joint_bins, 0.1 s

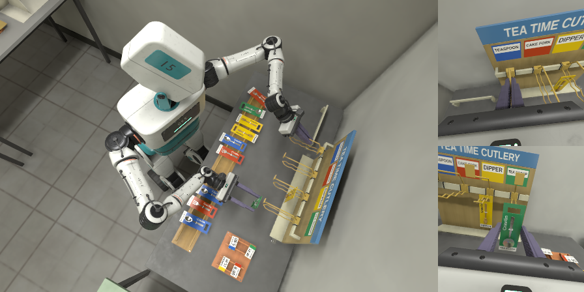R joints 93 19 -122 113 -7 -75 118, 585 13 174, 94 30 -17, 30 -95 0, 55. L joints 118 65 -103 119 56 -79 74, 572 352 309, 76 25 -60, 31 -95 0, 4. Torso joints 298. Base. Camera 543 -257 1311, -21 29 -93, 71 70 5

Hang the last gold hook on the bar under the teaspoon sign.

128 128 128 127 128 129 128 104 128 128 128 128 128 128 128 0 127 128 128 128
